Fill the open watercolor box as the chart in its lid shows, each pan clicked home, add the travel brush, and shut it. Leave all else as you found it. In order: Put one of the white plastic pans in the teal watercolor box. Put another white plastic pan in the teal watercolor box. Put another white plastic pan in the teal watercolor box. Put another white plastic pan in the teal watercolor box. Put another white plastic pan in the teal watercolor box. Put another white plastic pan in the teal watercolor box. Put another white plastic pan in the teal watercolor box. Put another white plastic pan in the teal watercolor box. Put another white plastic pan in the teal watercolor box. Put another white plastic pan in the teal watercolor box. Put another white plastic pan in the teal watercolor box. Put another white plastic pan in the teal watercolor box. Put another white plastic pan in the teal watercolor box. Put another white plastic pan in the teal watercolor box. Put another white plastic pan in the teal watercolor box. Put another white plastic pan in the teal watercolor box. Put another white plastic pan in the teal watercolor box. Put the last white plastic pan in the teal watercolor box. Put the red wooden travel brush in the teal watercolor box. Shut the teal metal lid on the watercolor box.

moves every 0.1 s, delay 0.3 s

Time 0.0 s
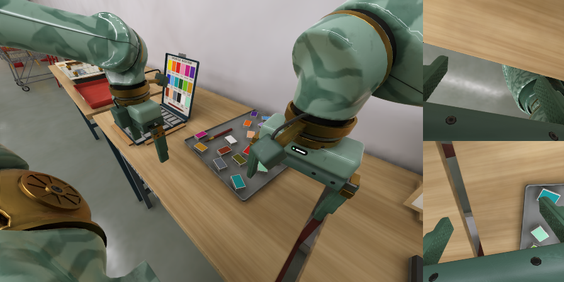C539 R528565294500600501425499566110e582513246 L459571327500600500574499433110e394498300 E542539

hold
R500496499e498493498 L500496499e503491496
R499489499e495481494 L499489499e507475490
R499480498501500500500e492471491 L499480498501500499500e508465487
R499474498e490468490 L499475498e507463489
R500473499e490469490 L499474499e507465492
R500477500e491473492 L500477500e506470496
R501482501e492477494 L501481501e505474500
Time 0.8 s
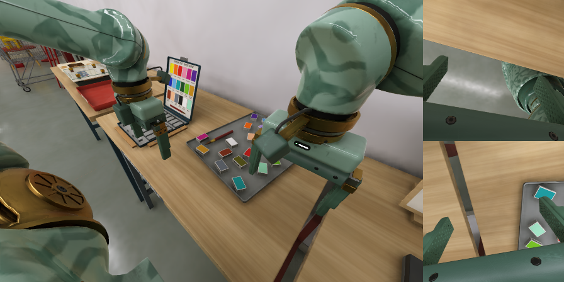C539 R530564296500600501425499566110e582511246 L461570329501600500574499433110e398494299 E542539

R501489501e494482496 L501488501500500501500e505477505
Re497491499 Le505487505
R501501500
hold
R500498500500500500500
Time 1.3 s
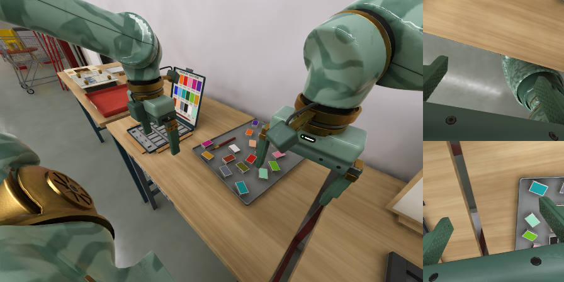C539 R534566301500600501425499566110e581508246 L465571334500600500574500433110e406489302 E542539

hold
R499499499 B500501500
B502505502
L500500500 B504512505
B506521508
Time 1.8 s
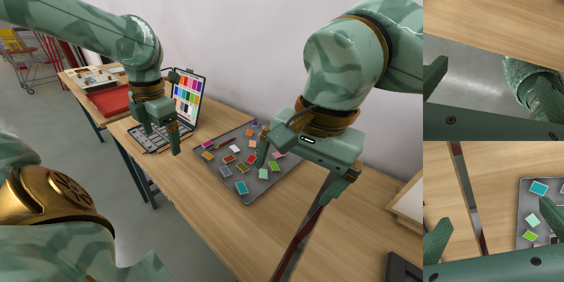C539 R534566301500600501425499566110e581508246 L465572334500600500574500433110e406488302 E542539

B509529511
B511535514
B513542517
B515548519
B516553521
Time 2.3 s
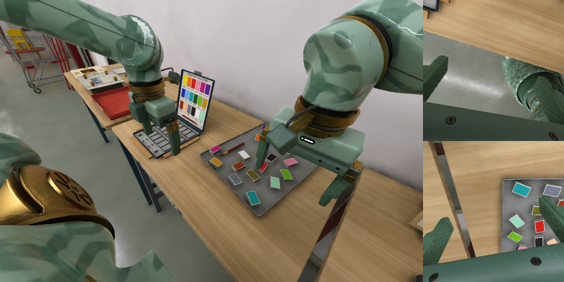C539 R534566301500600501425499566110e582508244 L465572334500600500574500433110e408488301 E542539

B517557523
B518560524
B519563525
B519564526
B520566526
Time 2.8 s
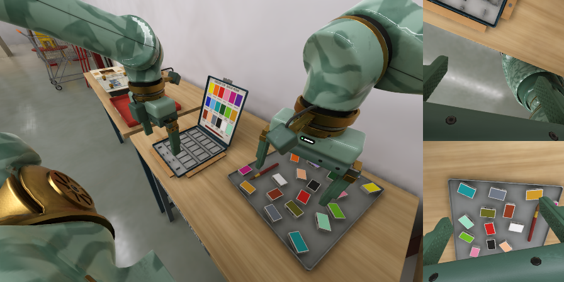C539 R534566301500600501425499566110e583508242 L465572334500600500574500433110e409488300 E542539

B520566526
B519564525
B519562525
B518558523
B516555522
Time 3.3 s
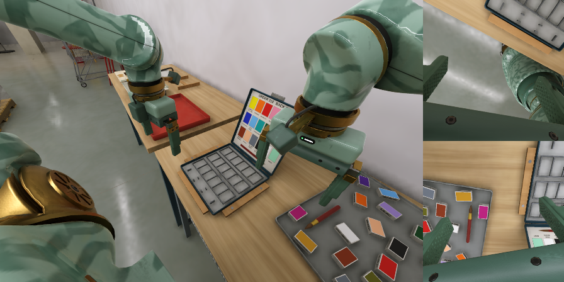C539 R534566301500600501425499566110e583508241 L465572334500600500574500433110e409488299 E542539

B515550520
B513543517
B511537514
L501498498500500500500 B509530512
B508523509
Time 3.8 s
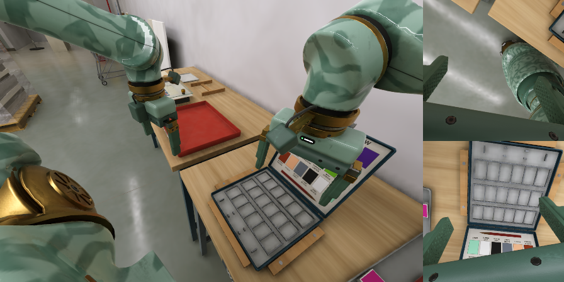C539 R534566301500600501425499566110e581508245 L465572334500600500574500433110e406488302 E542539

B505514506
B502507503
hold
R500499498500500500500 L500499498
hold
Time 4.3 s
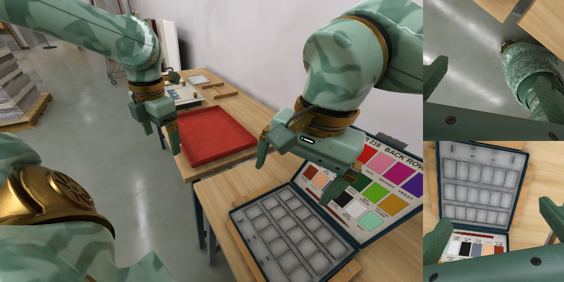C539 R534566301500600501425499566110e582508245 L465572334500600499574499433110e406488301 E542539

hold
hold
hold
E497501
E482503
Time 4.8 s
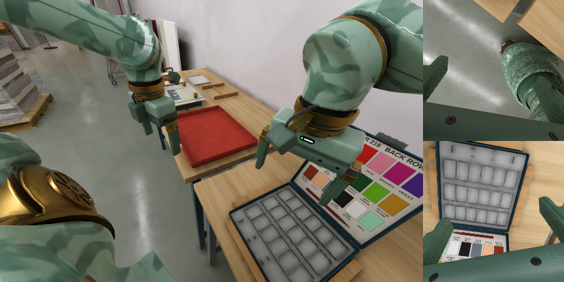C539 R534566301500600501425499566110e581508246 L465572334500600500574500433110e406488302 E542539

E455507
E424512
E394518
E370522
E353525
E346525
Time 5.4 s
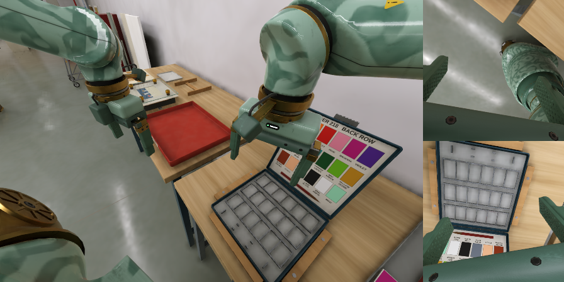C541 R518566307500600501412499548110e576507264 L444571325500600500587500451110e393488281 E529541

E350525
E363523
E383520
E411515
E445509
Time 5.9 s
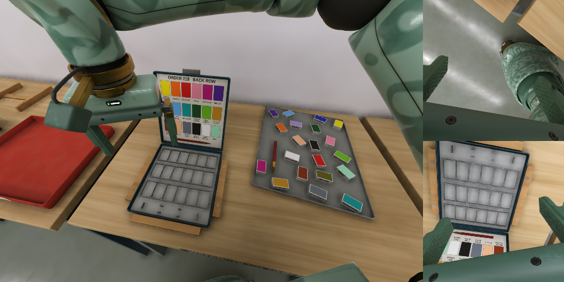C548 R459563301499600500404499471110e530505312 L394569260500600500596500528110e390486193 E484549

hold
hold
hold
hold
hold
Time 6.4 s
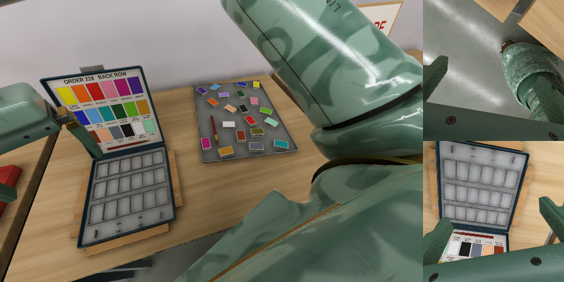C552 R436562282499600500422499437110e498504319 L392568219500600500578500562110e413484156 E461553

hold
R507500506500501500500 L496500496
R514501513500502500500 L492500492e496510490
R521503520500507500500 L491500491e493515487
R526503525500512500500 L489500491e495512490
R526503525500515500500 L490500492
R524503523500517499500 L493500493
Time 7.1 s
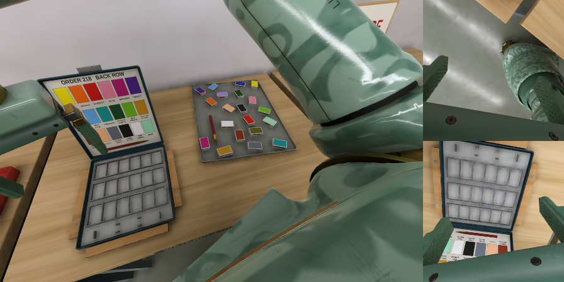C552 R439563284499600500422499438110e500504322 L390568217500600500578499562110e413486153 E461553

R522502521500518499500
R521502520500518499500
R521502520500517499500
R522503520501518500500
R522503520501518500500
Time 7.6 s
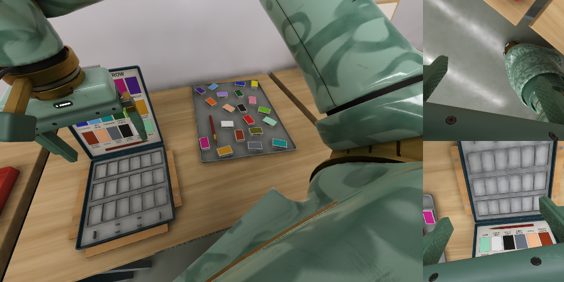C552 R451564296499600500409499459110e515505332 L386568214500600501578499562110e412490150 E461553

R521502520500517499500 L500499499
R520502520500517499500
R521502520500518500500
R521502520500518500500
R521502520500518499500
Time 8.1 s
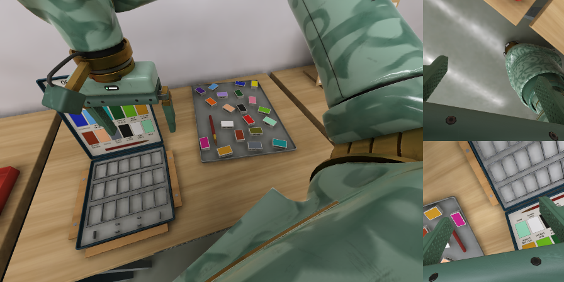C552 R463566309499600500400499496110e529507339 L385568214500600500578500562110e412490150 E461553

R521502520501517499500
R521502520501517500500
R521502520500518500500
R521503520500518499500
R521503520500517499500
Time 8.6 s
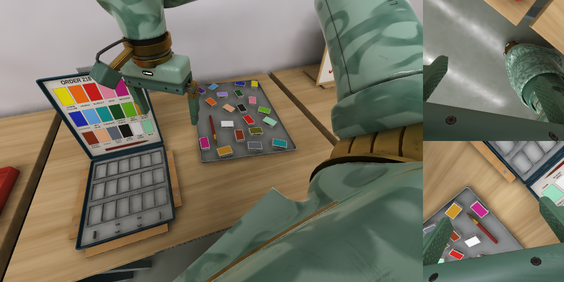C552 R475568320500600500405500530110e544509342 L385568214500600500578500562110e412490150 E461553

R521502520500517500500
R521502520501518500500
R521502520501518500500
R521502520500517499500
R520503520500517499500
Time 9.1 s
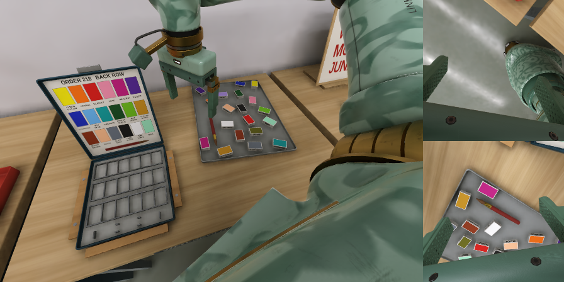C552 R487569332500600500420500561110e558513343 L385568214500600500578500562110e412490150 E461553

R520502519501518500500
R521502520501518500500
R523502521500517500500
R524503523500516500500
R523503522500513499500
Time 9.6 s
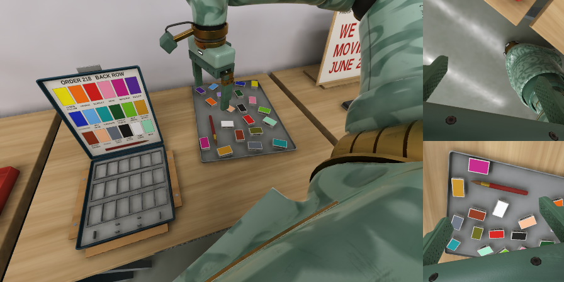C552 R498571343500600500446500584110e570518341 L385568214500600500578500562110e412490150 E461553

R521503521500509499500
R517502516501505500500
R512501511
R506500506
hold
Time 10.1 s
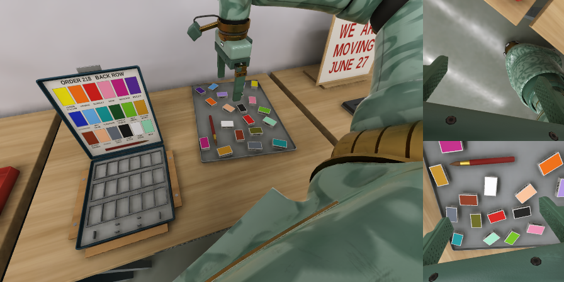C552 R510573355500600499470501596110e580523338 L385568214500600500578500562110e412490150 E461553

L500500500
hold
R500500498500501500460
R499504493500503500460
R498509487500507500460
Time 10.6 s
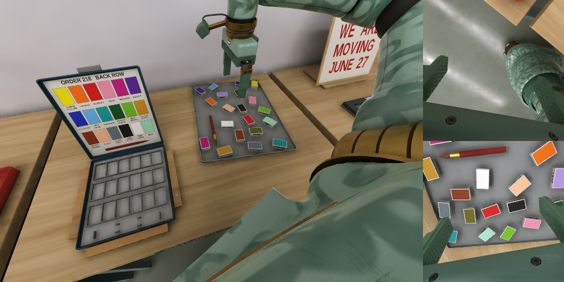C552 R514573358500600500472500596110e582524337 L385568214500600500578500562110e412490150 E461553

R498511485500512500481
R498510486500515500500e500501500
R498509486500517500500
R498508487500518500500
R499508488500518500500
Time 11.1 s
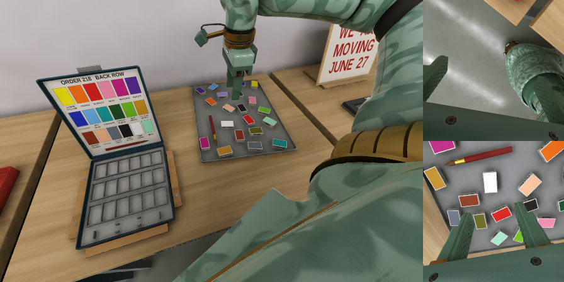C552 R513576354500600500483500598052e583525338 L385568214500600500578500562110e412490150 E461553

R499509488500518500500
R498509487500518500500
R498508487500518500500
R498508488500517500500
R499509488500517500500
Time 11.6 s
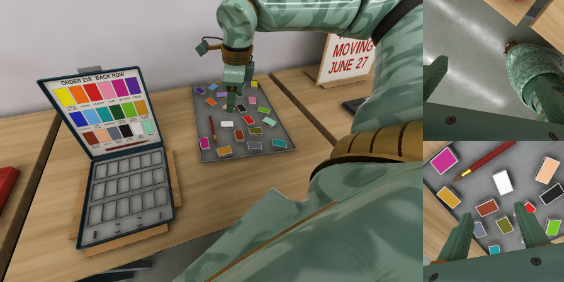C552 R511582346500600500520500598052e583527338 L385568214500600500578500562110e411490150 E461553

R498509488500517500500
R498508487500518500500
R498508487500518500500
R498508488500517500500
R499509488500517500500
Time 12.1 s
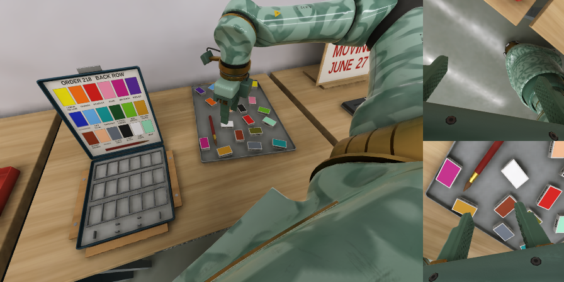C552 R510587339500600500552500586052e582530339 L385568214500600500578500562110e411490150 E461553

R498509488500518500500e497500502
R498508487500518500500
R498508488500518500500
R499509488500518500500
R499510488500517500500
